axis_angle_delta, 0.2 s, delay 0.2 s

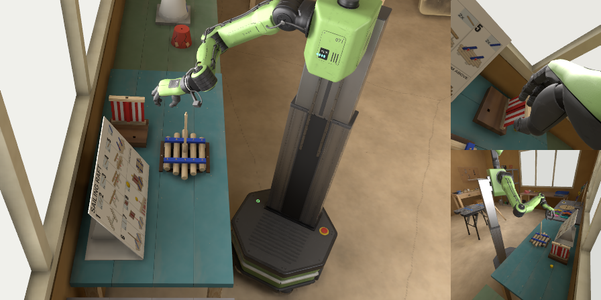R 343 -481 292, -22 -28 -94, 38 -91 18, 29, tips 15 25 125, 24 69 125, 6 68 126, -10 40 66. Base. Camera 1490 244 1482, -64 -26 -72, -46 88 8

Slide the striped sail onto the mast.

position: 0.2 0.0 0.1; rotation: 0.03 0.05 1.00 0.5; gripper: 2.8; thumb: 0.0 0.0 0.0; index: 0.0 0.0 0.1; middle: 0.0 0.0 0.0; ring: 0.0 0.0 0.0
base: -0.6 0.0 -6.6
